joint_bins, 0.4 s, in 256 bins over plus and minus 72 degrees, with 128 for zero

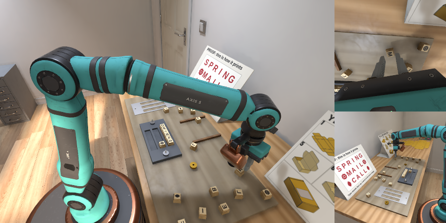R joints 10 7 99 0 74 139, 711 -116 891, 0 0 -100, 51 -86 0, 29. Camera 424 -503 1419, 6 81 -58, 100 -9 -2

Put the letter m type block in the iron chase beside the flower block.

128 129 131 128 124 127 67
